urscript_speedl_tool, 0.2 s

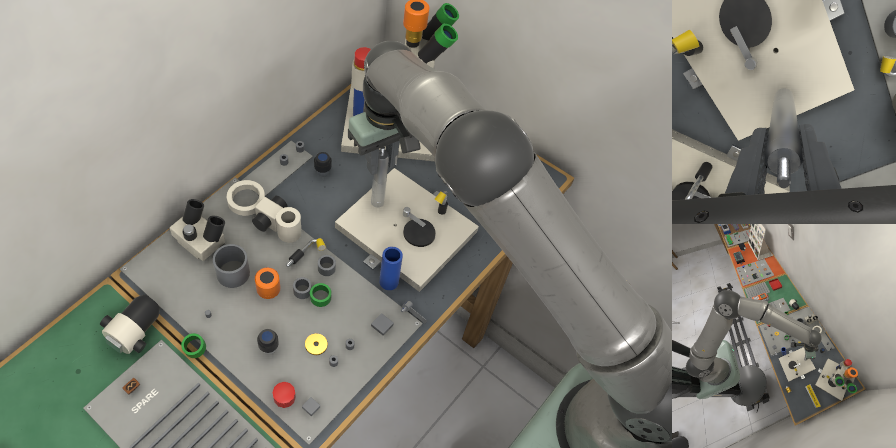R 85 984 797, 0 100 0, -89 0 -46, 24. Base. Camera 1118, 1 83 56, 100 -1 0

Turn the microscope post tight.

speedl(in_tool([0.000, 0.000, 0.000, 0.00, 0.00, 0.01]), a=5)
rq_move(254)
set_base([0.000, 0.000, 0.00])
